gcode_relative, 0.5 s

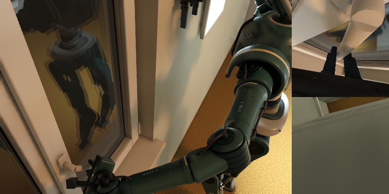R 352 44 1294, 0 0 -100, 0 -100 0, 110. L 421 644 1038, 72 -40 -56, 4 -79 61, 17. Camera 67 938 1762, 34 -63 -70, -88 -47 0

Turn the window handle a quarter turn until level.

T1 G91 G1 X-2.1 Y-4.7 Z0.0 A0.3 B-0.1 C0.0 S110.0
T2 G91 G1 X0.1 Y-16.3 Z29.5 A-19.8 B-0.1 C0.1 S0.5
